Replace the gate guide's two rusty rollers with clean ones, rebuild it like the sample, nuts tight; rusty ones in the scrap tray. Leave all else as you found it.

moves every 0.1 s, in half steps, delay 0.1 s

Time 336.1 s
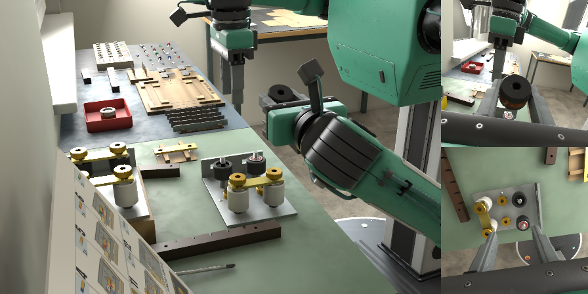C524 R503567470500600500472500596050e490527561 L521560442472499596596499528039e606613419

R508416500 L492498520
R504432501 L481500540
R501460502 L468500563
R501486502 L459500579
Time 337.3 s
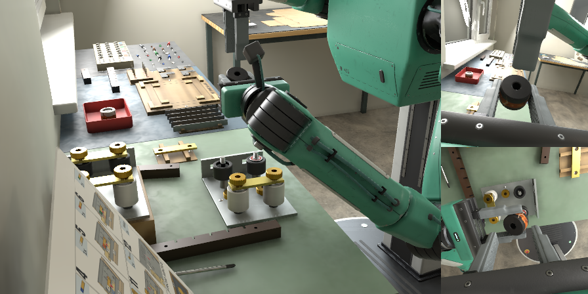C524 R505549469500600500472500596050e494517558 L504561472472499596596500528039e592618430

L501498502
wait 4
R501498504
hold
hold
hold
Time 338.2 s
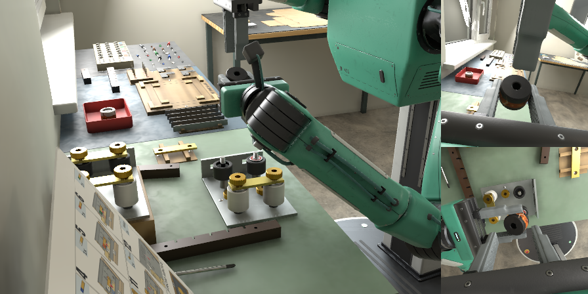C524 R505549469500600500472500596050e494517558 L504561473472499596596500528039e592618430

R501498502498500499497 L501498502500500500506
Re500496500
R501498502500500500497
hold
R503498503500500500497 L501498502500500500506
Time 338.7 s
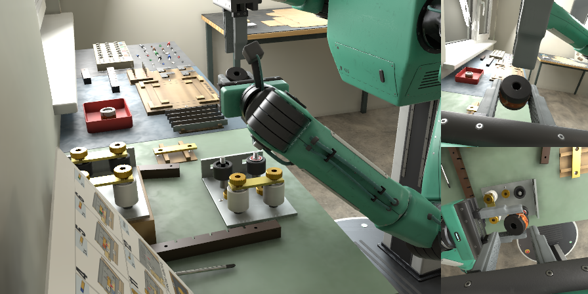C524 R505549469500600500472500596044e494516559 L504561473472499596596500528040e592618430

hold
R501498504500500500497
hold
R501498502500500500497
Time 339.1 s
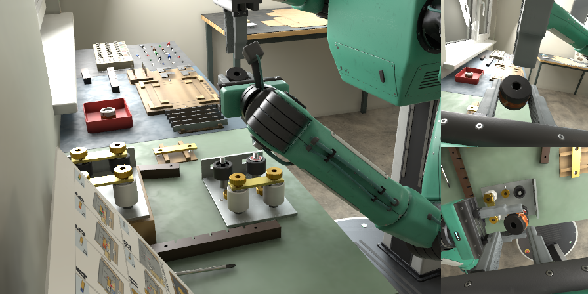C524 R505549469500600500472500596038e494516559 L504561473472499596596500528040e592618431

hold
R501498502500500500497
hold
R501498502500500500497
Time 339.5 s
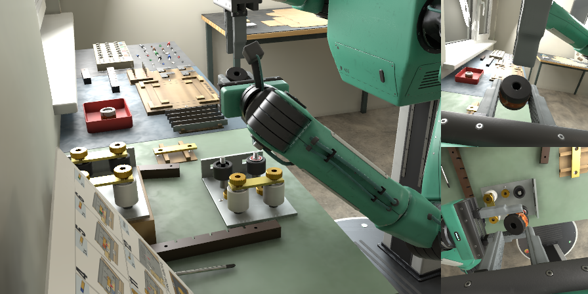C524 R505549469500600500472500596032e494516559 L504561472472499596596500528040e592618431

hold
R501498502500500500497
hold
R501498504498500499497
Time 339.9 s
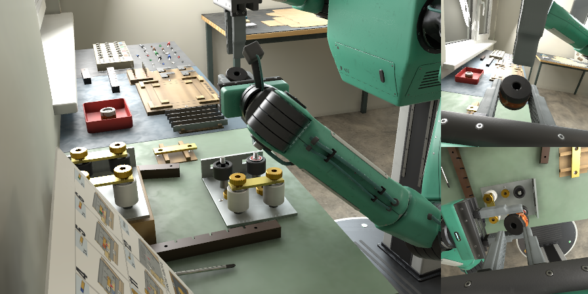C524 R505549469500600500472500596026e494516559 L504561472472499596596500528040e592618431

hold
R501502502
R504508499
R504512499
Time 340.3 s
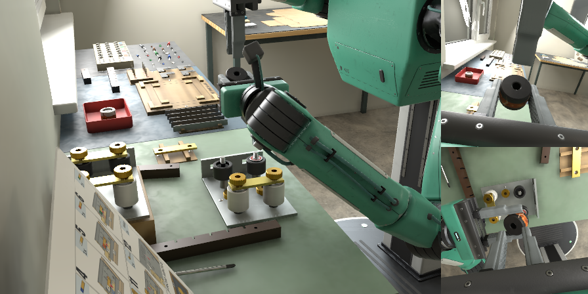C524 R505550469500600500472500596023e494517559 L504561473472499596596500528040e592618431

R502516501
R501516502
R501514502
R501512504
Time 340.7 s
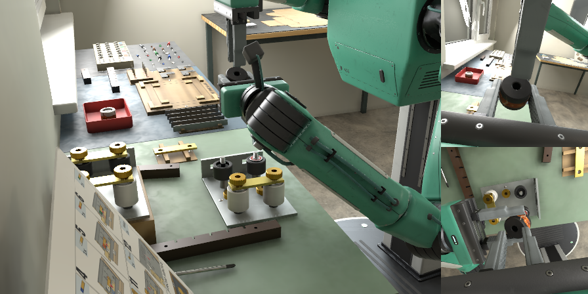C524 R505553469500600500472500596023e493518559 L504561472472499596596500528040e592618430

R500510508
R499508510
R498506512
R498508512 L502494501
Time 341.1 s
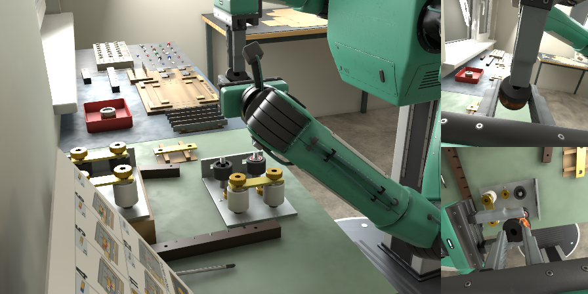C524 R505556469500600499472501596023e493520560 L504561473472500596596500528040e592618430

R499510510
R500510508 L502492499502500501506
hold
R501506504
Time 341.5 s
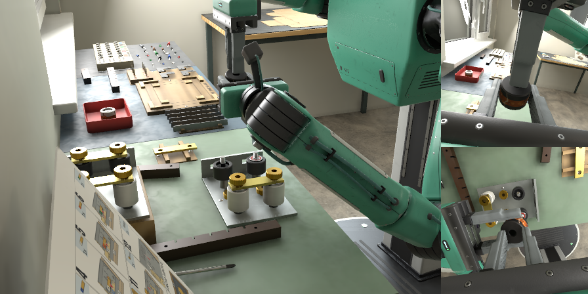C524 R504557471500600499472501596023e492521561 L504562473472500596596500528040e592618430

hold
hold
hold
hold
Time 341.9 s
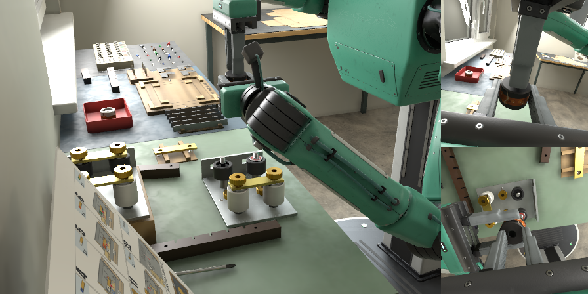C524 R504557471500600500472500596023e492521561 L504561472472500596596500528040e592618430

hold
R502496501500500500531
R502490499
R502490501
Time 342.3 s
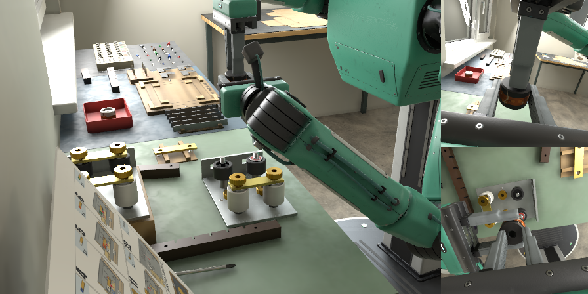C524 R504557471500600500472500596031e492521561 L504561472472500596596500528040e592618430

hold
hold
hold
hold
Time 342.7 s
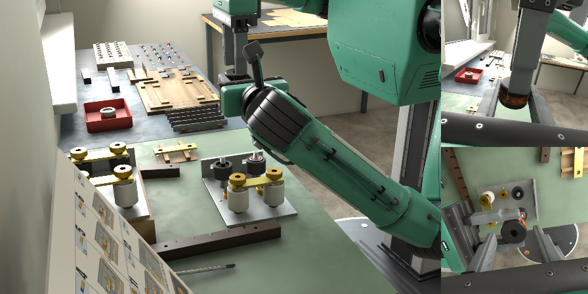C524 R504556471500600500472500596054e492520560 L504561472472499596596500528040e592618430

R501506502 L501500502492500498500
R501516502 L501500502485500495500
R501520502
R501520502 L501500502496500499500
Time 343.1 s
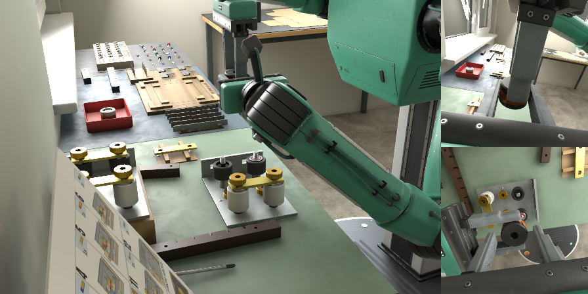C524 R504558470500600500472500596054e492521560 L504561472472506596596500528040e591616428

R501516502
R501508502
R501502504
hold
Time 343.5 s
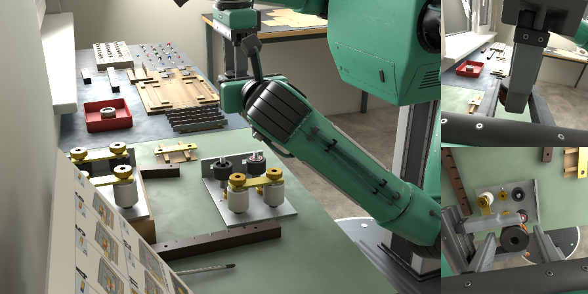C524 R504561470500600500472500596054e491523561 L504561472472506596596500528040e591615428

hold
hold
R501498502500500500460
R501498502500500500460
R503498503500500500460
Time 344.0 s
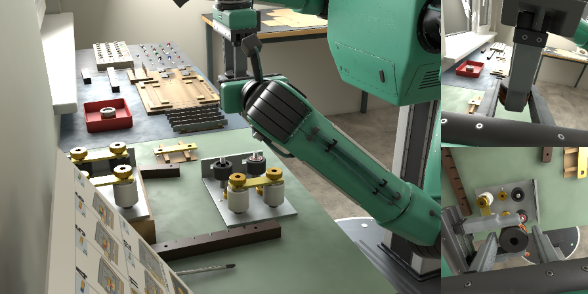C524 R504561471500600500472500596041e491524561 L504561472472506596596500528040e591615428

R501498502500500500490
R501498502500500500490
R501498502500500500490
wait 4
L501498502500500500519
hold
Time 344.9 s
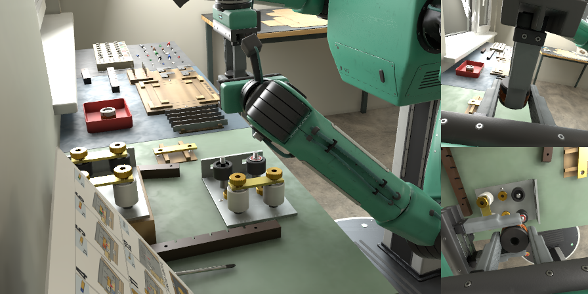C524 R504561470500600500472500596039e491524561 L504561472472506596596499528040e591615428

hold
hold
L504498493
L510498476
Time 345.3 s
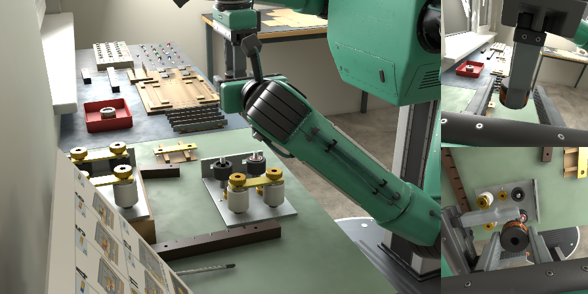C524 R504562470500600500472500596039e491524561 L504561472472506596596499528059e591615428

L515498452e517486478
L521498431
L525498418
L528500416
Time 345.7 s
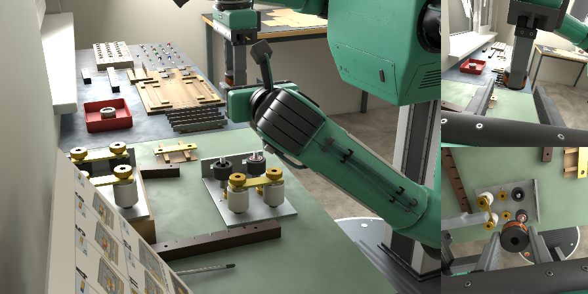C524 R504562470500600500472500596039e491523561 L508561460472506596596499528059e595613424

R494518506 L526500422
R481556509e488526511 L523498432
R470586510499502502500 L517498445
R467596511 L512498460
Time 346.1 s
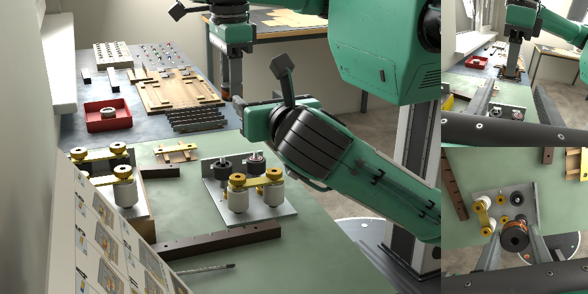C524 R502570471500600500472500596039e490526562 L513561443472506596596499528059e600609419

R476588509 L510498476
R490564505
R499540502
R503526503
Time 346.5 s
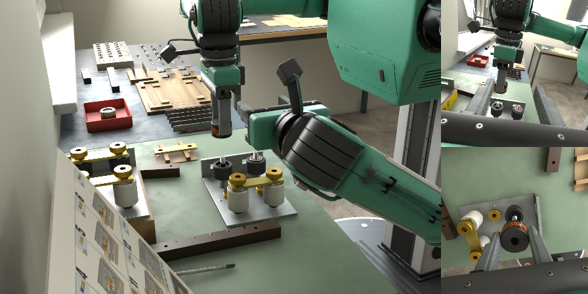C524 R497587472500600500473500596039e487536564 L514561438472506596596499528059e601608417

R501516502
hold
R501498502
hold
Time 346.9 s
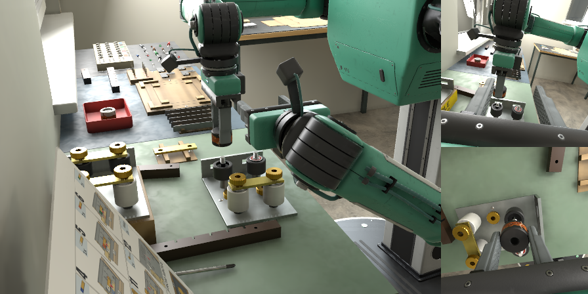C524 R497591472500600500473500596039e487539564 L514561438472506596596499528059e601608417

hold
R501520502
R499540502e500518500
R499534502
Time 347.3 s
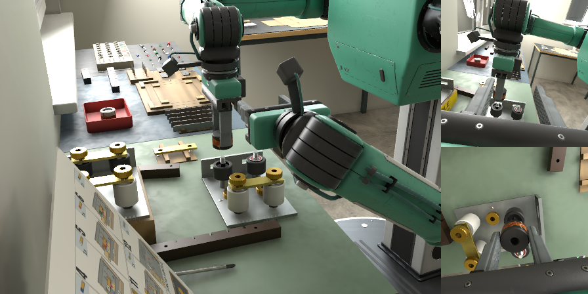C524 R497595472500600500473500596039e487541565 L514561438472506596596499528059e601608417

R499516502
R501510502
R501510502
R499508502
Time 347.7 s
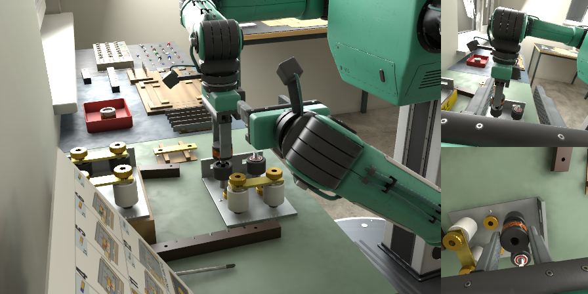C524 R497599472500600500473500596039e487543565 L514561438472506596596499528059e601608417

R498506501
R498508501
R498512501
R499508502
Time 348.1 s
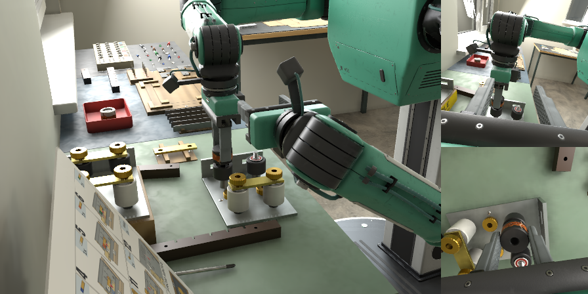C524 R497601472500600500473500596039e487544564 L515561438472506596596499528059e601608417

L499498502
R501502502
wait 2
R501508502
R503514503
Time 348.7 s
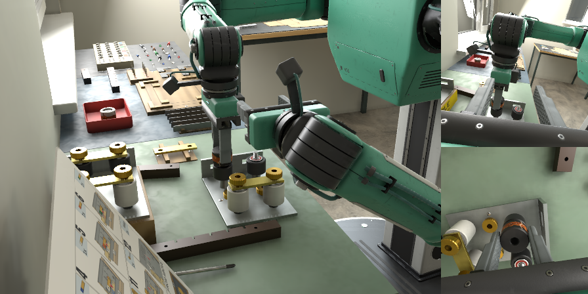C524 R497601472500600500473500596039e487544564 L514561438472506596596499528059e601608417

R503520503
R501520502
R499522502
R499526502
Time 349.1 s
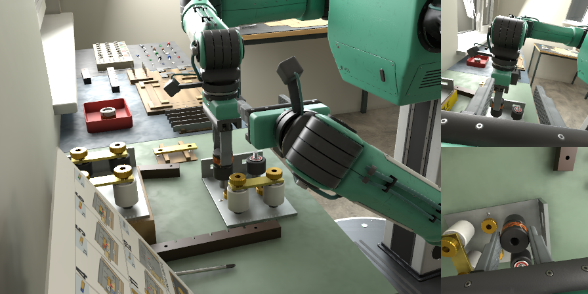C524 R497602472499600500473500596039e487545564 L514561438472506596596500528059e601608417

hold
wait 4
R501514502
R501504502
R501498502
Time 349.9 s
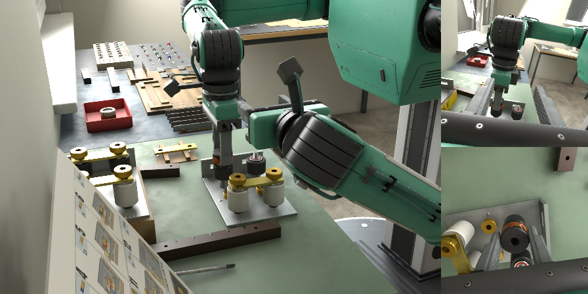C524 R497602472499600500473500596039e487545564 L514561438472506596596499528059e601608417

R501492502
R501490502498500499500
R501488502
hold
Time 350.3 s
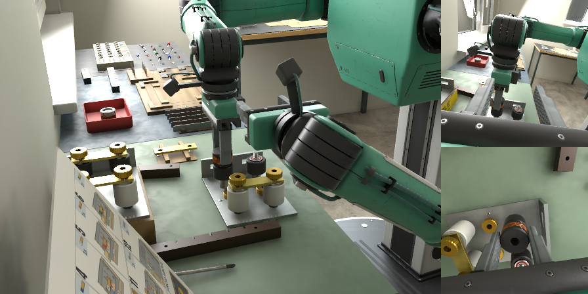C524 R497601472500600500473500596039e487545565 L514561438472506596596499528059e601608417

hold
hold
hold
hold
R501484502
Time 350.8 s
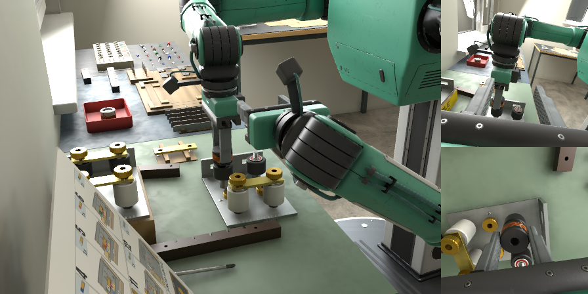C524 R497601472500600500473500596039e487545565 L514561438472506596596499528059e601608417

R501470504
R501458504e502476494
R501456502e502470499
R502470501e503480497
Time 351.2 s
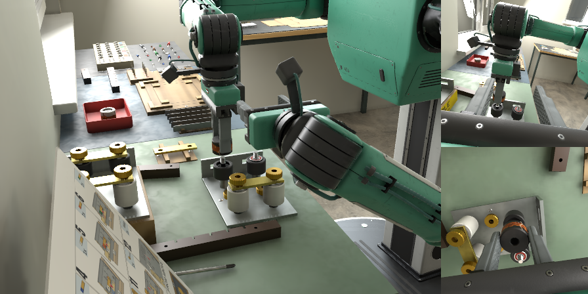C524 R497594472500600500473500596039e486541565 L514561438472506596596499528059e601608417

Re502502494
R501496502
hold
hold
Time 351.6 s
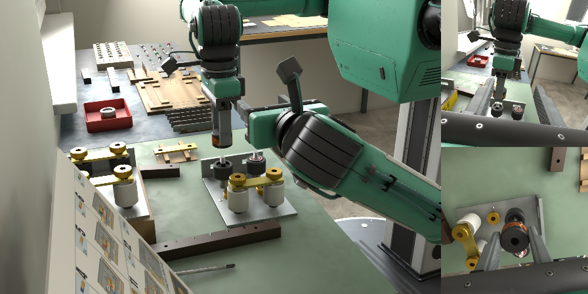C524 R497592472500600500473500596039e487539565 L514561438472506596596499528059e601607417

hold
R501514502 Le493506496
R501530502
R501530502
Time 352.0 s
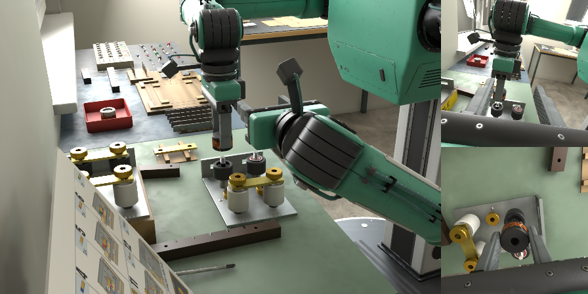C524 R497595472500600500473500596039e487540565 L514561438472506596596499528059e601607417

R501516502
R501514502
R499514502
R501510502496500499500
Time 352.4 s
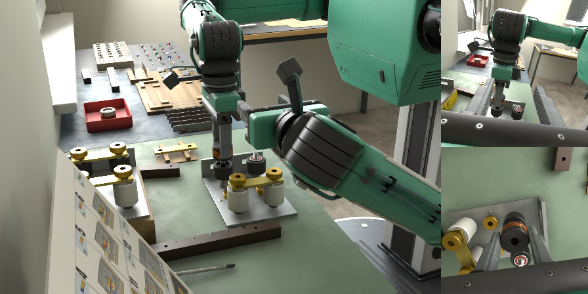C524 R497599472500600500473500596039e486544565 L514561438472506596596499528059e601608416

R501502502492500498500
R501498504490500497500
R501498502492500498500
R501498502496500499500
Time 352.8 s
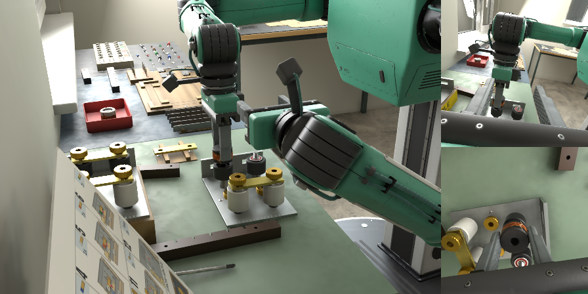C524 R497600473502600494473506596039e485546567 L514561438472506596596499528059e601608417

hold
hold
R501498502496500499500
R501498502494500498500
R501498502494500498500
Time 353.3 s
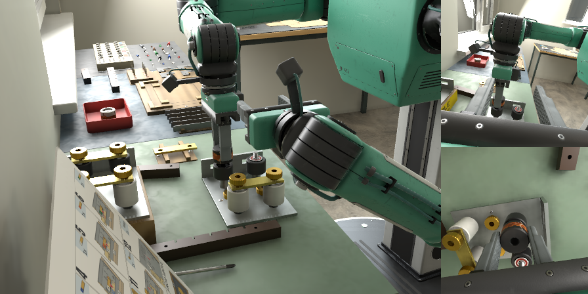C524 R497600472502600493473508596039e485547569 L514561438472506596596499528059e601608417

R501496502496500499500
R499496504496500499500
R499498504494500498500
R501498502494500498500 L501498502
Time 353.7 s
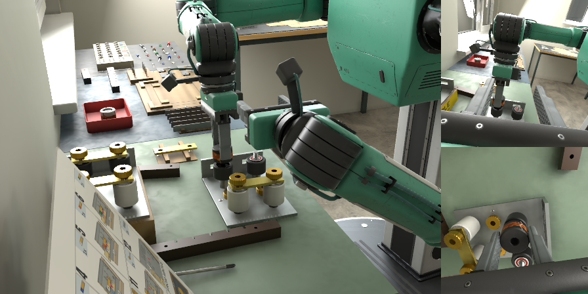C524 R497600473503599489473511596039e484547571 L514561438472506596596499528059e601608417

R501498502494500500500
R501498502494500500500
hold
R501498504496500499500
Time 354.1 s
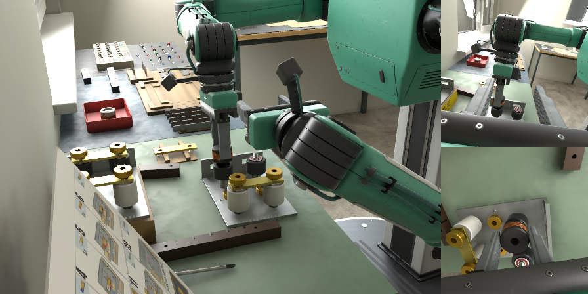C524 R497600473504599485473516595039e483549573 L514561438472506596596499528059e601608417

R501498504494500498500
R501498504494500498500
R501498504496500499500
R501498504496500499500
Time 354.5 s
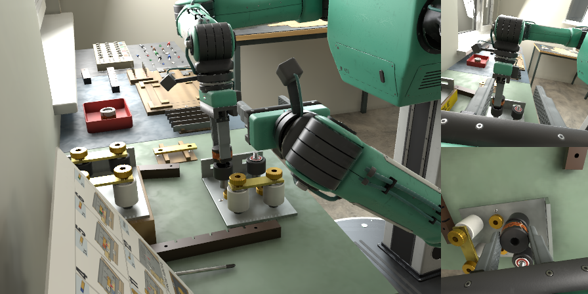C524 R497600473505598481473520594039e482550575 L514561438472506596596499528059e601608417

R501498504494500498500
R501498504494500498500
R501498504496500499500
R501498504496500499500
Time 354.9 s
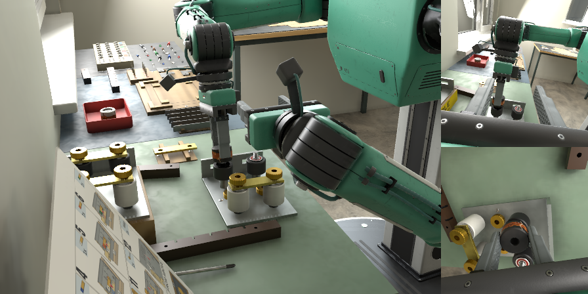C524 R497600473506597477473524593039e482552578 L514561438472506596596499528059e601608417

R501498504496500499500
R501498504496500499500
R501498504496500499500
R501498504496500499500
